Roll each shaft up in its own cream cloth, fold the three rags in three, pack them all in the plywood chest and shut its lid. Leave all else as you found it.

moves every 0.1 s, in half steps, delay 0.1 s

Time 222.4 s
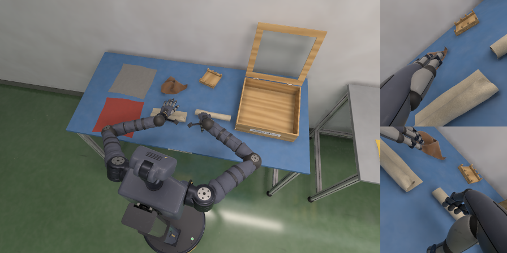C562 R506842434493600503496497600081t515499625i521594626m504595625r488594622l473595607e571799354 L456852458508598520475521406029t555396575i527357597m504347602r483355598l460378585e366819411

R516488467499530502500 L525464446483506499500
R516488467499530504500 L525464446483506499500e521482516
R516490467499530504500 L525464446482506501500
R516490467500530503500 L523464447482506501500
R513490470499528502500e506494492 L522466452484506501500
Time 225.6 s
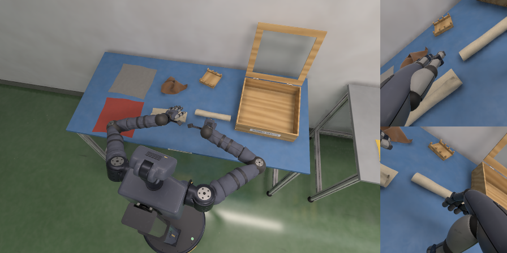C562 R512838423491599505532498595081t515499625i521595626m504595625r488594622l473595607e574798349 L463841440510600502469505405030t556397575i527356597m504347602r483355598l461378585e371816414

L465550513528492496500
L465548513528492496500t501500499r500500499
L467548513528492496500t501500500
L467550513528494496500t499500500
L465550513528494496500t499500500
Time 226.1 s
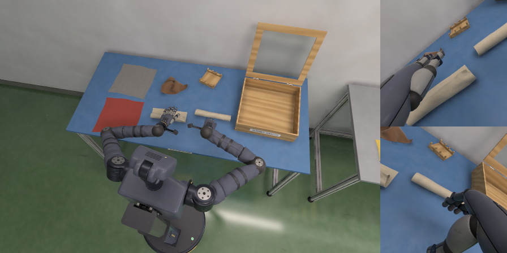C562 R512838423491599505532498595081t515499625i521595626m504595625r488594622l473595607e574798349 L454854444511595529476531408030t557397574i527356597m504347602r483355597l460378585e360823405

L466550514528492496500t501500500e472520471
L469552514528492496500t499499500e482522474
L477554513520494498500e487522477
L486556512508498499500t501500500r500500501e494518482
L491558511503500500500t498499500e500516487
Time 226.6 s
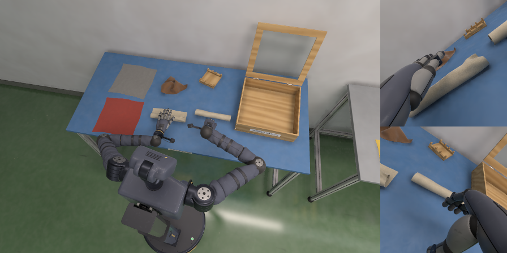C562 R512838423491599505532498595081t515499625i521595626m504595625r488594622l473595607e574798349 L446869448511586550482551416030t556396574i527356597m504347602r483355597l460378585e356829398

L495560506t499500500e506518489
L498546503t498499500
L499520502
L500504500t501500500
hold
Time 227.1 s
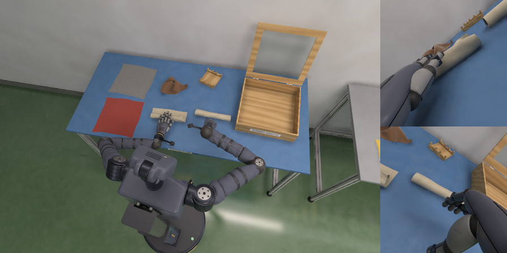C562 R512838423491599505532498595081t515499625i521595626m504595625r488594622l473595607e574798349 L445880450511586550482551416030t556396574i527356597m504347602r483355598l460378585e357832397

Lt499500500
hold
L500502500t501500500
Lt501500500
L500504500
L500504500
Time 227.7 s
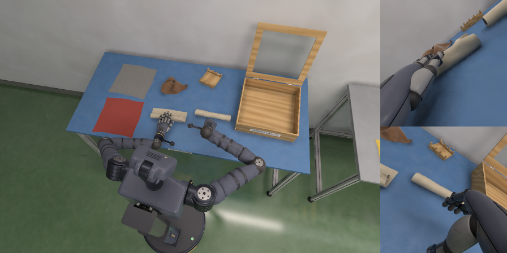C562 R512838423491599505532498595081t515499625i521595626m504595625r488594622l473595607e574798349 L445880450511586550482551416030t556396574i527356597m504347602r483355598l460378585e357832396

L500504500t501500500
L500504500
L500504500
L500504500t499500500
L500504500
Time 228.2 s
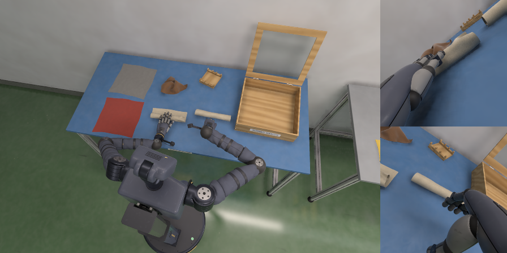C562 R512838423491599505532498595081t515499625i521595626m504595625r488594622l473595607e574798349 L445881450511586550482552416030t558397574i527356597m504347602r483355598l461377585e357832396

L500504500t498499500
Lr500501500l499500501
Li500501501
Lt499500500
hold
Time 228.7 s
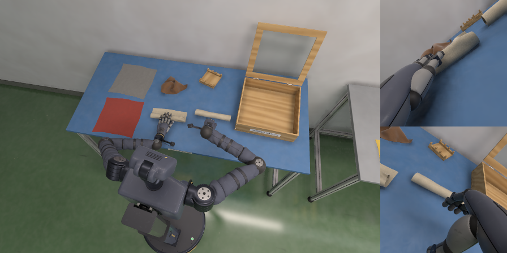C562 R512838422491599505532498595081t515499625i521595626m504595625r488594622l473595607e574798349 L445881450511586551482552416030t556396574i527356596m504347602r483355597l460376585e357833396

L501502506i500502502
L504500518
L506500528497500500500l500501500
L508500529
L506500528l500502501
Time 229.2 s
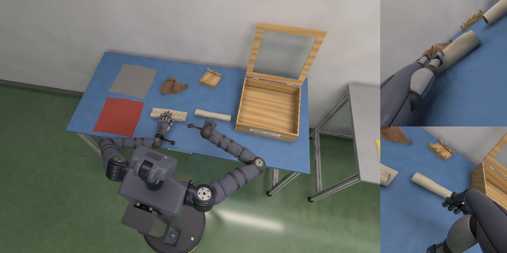C562 R512838422491599505532498595081t515499625i521595626m504595625r488594622l473595607e574798349 L446881454510586550482551416029t555396574i527357597m504347602r483356597l460376584e359832398

L506502528l500502500
L506502528496500499500i500499499
L508502529
L508498529l500501500
L506500528t501500501l501502502
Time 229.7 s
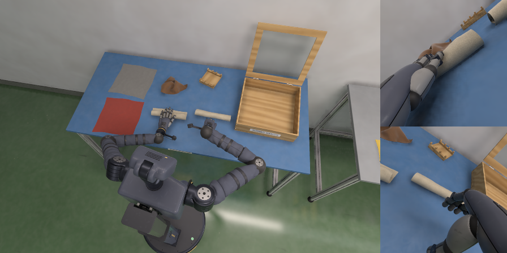C562 R512838423491599505532498595081t515499625i521595626m504595625r488594622l473595607e574798349 L448881461510587549482550415029t555395573i527357597m504347602r483356597l460378584e361832400

L506502528497500500500l501501502
L506502528
L506502528t501502502l500500501
L506502528t502502502
L505502529498500503500t502502503
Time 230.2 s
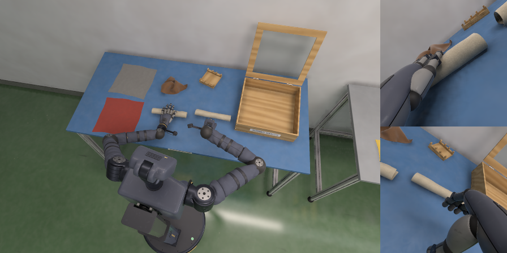C562 R512838422491599505532498595081t515499625i521595626m504595625r488594622l473595607e574798349 L449880469511587548482549415028t554395573i527357597m504347602r483356597l461379586e364831402

L506504528t502502503l500499500
L508506529496500502500
L508508529t502503502l500499499
L505508529498500503500t503503503
L506510528496500505500t502502503
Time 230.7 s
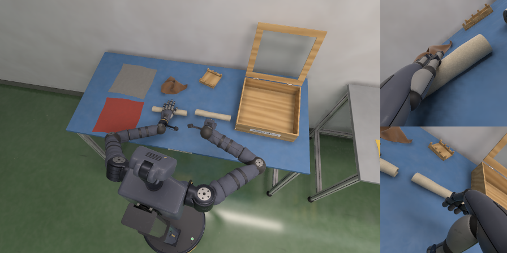C562 R512838422491599505532498595081t515499625i521595626m504595625r488594622l473595607e574798349 L451880477511588547482548414029t555396574i527357597m504347602r483356597l461378586e368830405

L508510529495500504500t502502503
L506510528
L505510529
L505510529498500503500
L506510528t503502501
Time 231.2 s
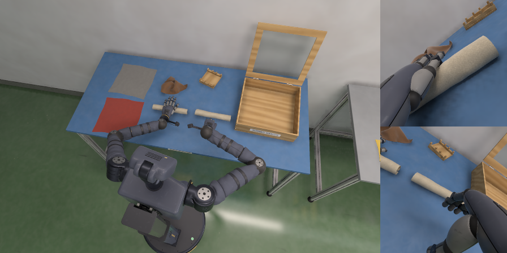C562 R512838422491599505532498595081t515499625i521595626m504595625r488594622l473595607e574798349 L453879484511589544482546413030t556397575i527357597m504347602r483356597l460378585e372829407

L506510528499500504500
L506508528499500504500t501501500
L508506526
L505508519
L503508510t500500499
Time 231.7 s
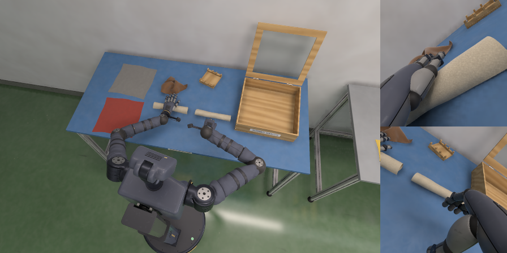C562 R512838422491599505532498595081t515499625i521595626m504595625r488594622l473595607e574798349 L454880492510590543481544412031t556397576i527357597m504347602r483356597l460378585e377828410

Lt500499499
hold
hold
hold
hold
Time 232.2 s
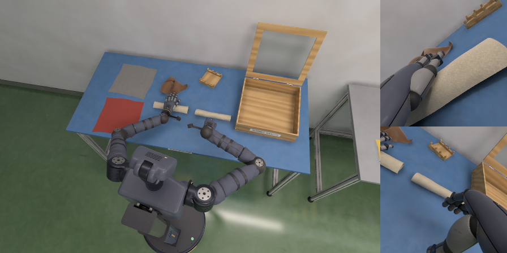C562 R512838422491599505532498595081t515499625i521595626m504595625r488594622l473595607e574798349 L455880492510590543481544412030t556396574i527357597m504347602r483356597l460378585e377828410

L499506502
L499504502
L499502502t499500500
L497500500
L498498499
L500498500500500500500
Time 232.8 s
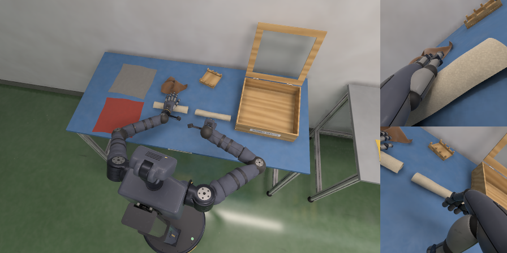C562 R512838423491599505532498595081t515499625i521595626m504595625r488594622l473595607e574798349 L454879492509590543481544412030t555396574i527357597m504347602r483356597l460378585e377828410

L500496500
L500494500t501500500
L500494500
L500494500
hold
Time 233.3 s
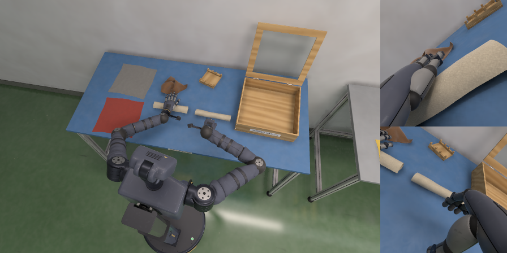C562 R512838423491599505532498595081t515499625i521595626m504595625r488594622l473595607e574798349 L454878492509590543481544412030t556396574i527357597m504347602r483356597l460378585e377828410

hold
hold
L500490500
L501480498
L500476500
L500478500
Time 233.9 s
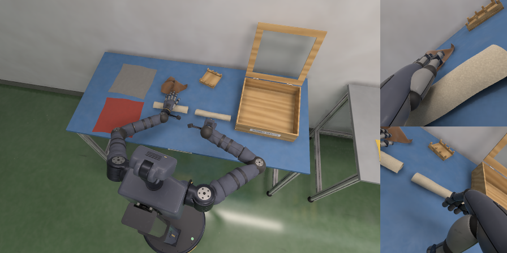C562 R512838423491599505532498595081t515499625i521595626m504595625r488594622l473595607e574798349 L454875492509590543481544412030t556396574i527357597m504347602r483356597l460378585e376827410

L500478500
L500480500
L500486500
hold
hold
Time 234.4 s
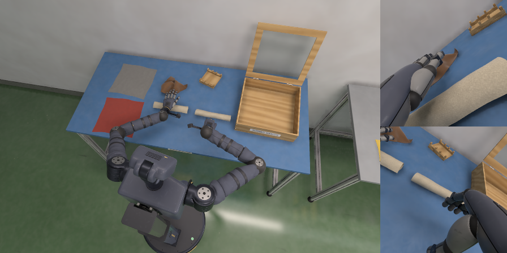C562 R512838423491599505532498595081t515499625i521595626m504595625r488594622l473595607e574798349 L455871492509590543481544412030t556396574i527357597m504347602r483356597l460378585e375825411

hold
L499480472496500502500e485484503
L500460442490500503500
L500450432488502503500
L502450433486502505500
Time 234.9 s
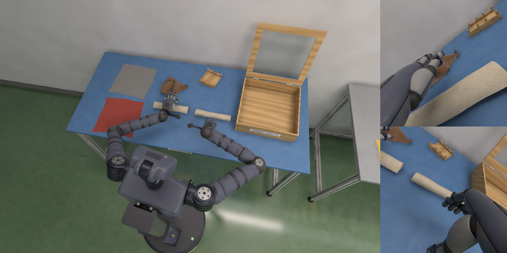C562 R512838423491599505532498595081t515499625i521595626m504595625r488594622l473595607e574797349 L455865484508592539481540410030t556396574i527357597m504347602r483356597l460378585e372823411

L504450432486500505500
L507454432486502505500
L510458432483504502500e493476509
L514458430480506500500
L520460429479508501500
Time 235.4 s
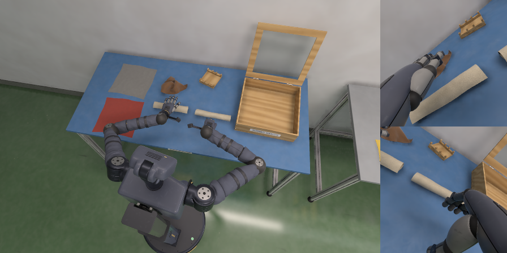C562 R512838423491599505532498595081t515499625i521595626m504595625r488594622l473595607e574798349 L457852464507597524477525406030t556396574i527357597m504347602r483356597l460378585e368816413

L521462430479510501500
L521462430477510500500
L521462430478508498500
L521462430480508500500
L520466435480508500500
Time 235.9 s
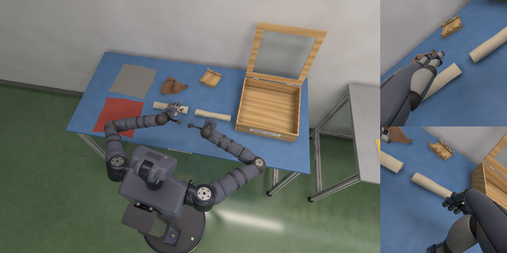C562 R512838423491599505532498595081t515499625i521595626m504595625r488594622l473595607e574798349 L463842444509599505469507405030t556396574i527357597m504347602r483356597l460378585e372813415

L514480460487504500500
Le506490505
hold
L499500502
hold
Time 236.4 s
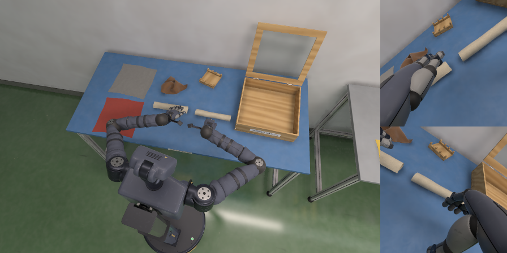C562 R512838423491599505532498595081t515499625i521595626m504595625r488594622l473595607e574798349 L465839439509600499468502405030t556396574i527357597m504347602r483356597l460378585e374812417

Lt510508504i499505505m500502502
Lt522533520i497516516m500512511r501505506l500501502
Lt514563538i496525521m500528518r502514513l503504506
Lt481585545i495532522m500532518r504522517l507511512
Lt442586530i497523513m500529512r504524516l509512512
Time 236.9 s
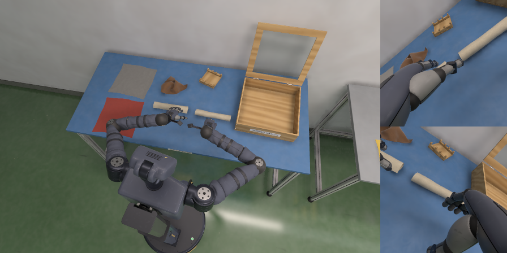C562 R512838423491599505532498595081t515499625i521595626m504595625r488594622l473595607e574798349 L465839439509600499468502405061t573453611i523381618m504372619r485369610l463382591e374812417

Lt449558513i498514506m500520506r502517509l508513511
Lt465531499m500513503r501516507
Lt487511497l502505504
Lt493504499l501501501
B500500503
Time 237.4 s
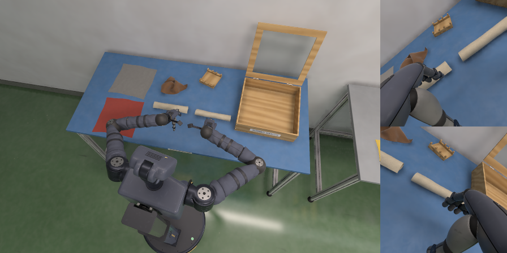C562 R512838423491599505532498595081t515499625i521595626m504595625r488594622l473595607e574798349 L465839439509600499468502405096t516512623i521399626m504393626r487392621l471396602e373812417

B500500508
B501500514
B501500520
B501500525
R497500500 B502500531
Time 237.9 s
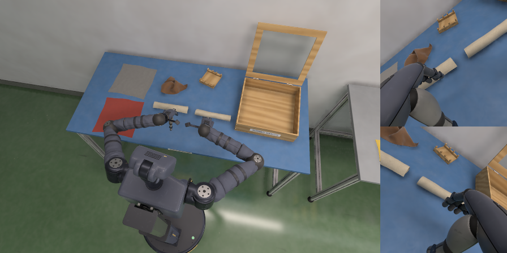C562 R505838427490599504526498597081t515499625i521595626m504595625r488594622l473595607e572798357 L457839440509600499473502404096t515512623i521399626m504393626r487393622l472395602e367812413

L498500499 B502500536
L497500500 B502500541
B502500545
B503500550
B503500555
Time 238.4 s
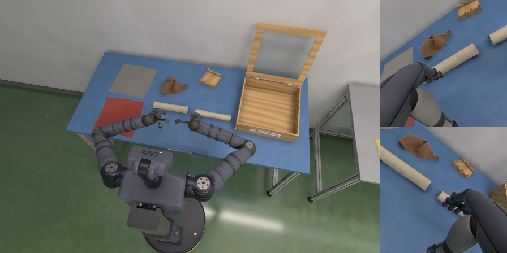C562 R485838436490599503510498599081t515499625i521595626m504595625r488594622l473595607e562798378 L436839441509600501489502401096t515512623i521399626m504393626r487393622l472395602e352812400

R499500502 B503500559
R497500500 B503500563
L498500499 B503500567
B504500571
B504500573
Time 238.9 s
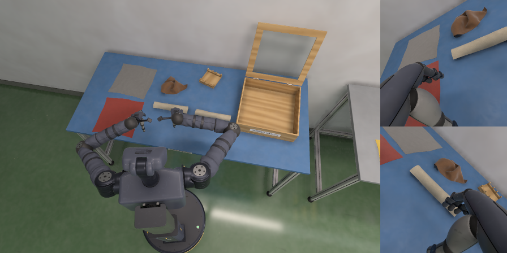C562 R453838443490599500486498599081t515499625i521595626m504595625r488594622l473595607e542798406 L404839436509600503514502401096t515512623i521399626m504393626r487393622l472395602e332812375

B504500576
B504500578
B504500581
B504500582
B504500584
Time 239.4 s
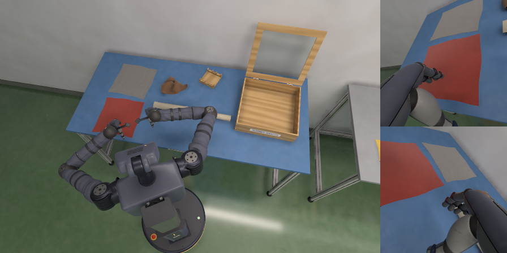C562 R413838441490599497457498590081t515499625i521595626m504595625r488594622l473595607e509798432 L368839420508600506543502410096t515512623i521399626m504393626r487393622l472395602e318812341

B505500585
B505500586
L498500499 B504500586
B504500586
R500498497 B505500585
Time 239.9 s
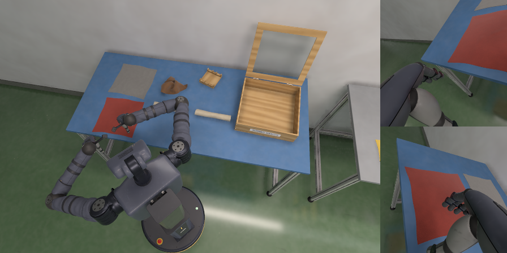C562 R372838426491599494430498572081t515499625i521595626m504595625r488594622l473595607e466798448 L336839392505600508569502428096t515512623i521399626m504393626r487393622l472395602e314812300

L501498498 B505500584
B504500583
B504500581
B504500579
B504500577
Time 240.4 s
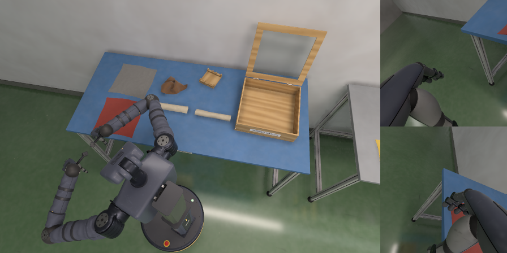C562 R339838400494599492412498547081t515499625i521595626m504595625r488594622l473595607e422798449 L316839356503600509588502453096t515512623i521399626m504393626r487393622l472395602e323812262

B504500574
R502500501 L502500501 B504500570
B504500567
B504500563
B503500559
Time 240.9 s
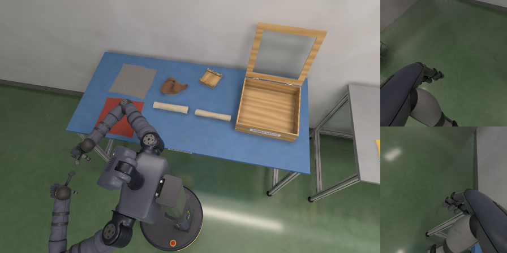C562 R319838371496599490402498522081t515499625i521595626m504595625r488594622l473595607e386798440 L308839322500600510597502477096t515512623i521399626m504393626r487393622l472395602e340812233

B503500555
B503500551
B503500546
L499500502 B502500540
R500500503 B502500535
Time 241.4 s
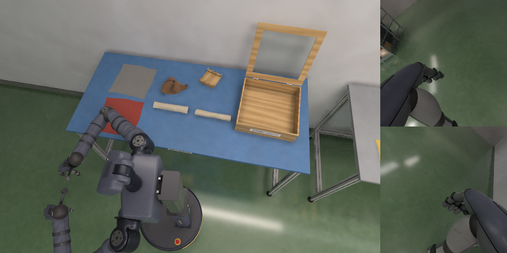C562 R310838347498599490400498503081t515499625i521595626m504595625r488594622l473595607e363798428 L308839298498600509600502496096t515512623i521399626m504393626r487393622l472395602e356812216

B502500530
B501500525
L500500503 B501500519
B501500513
R500500503 B501500508
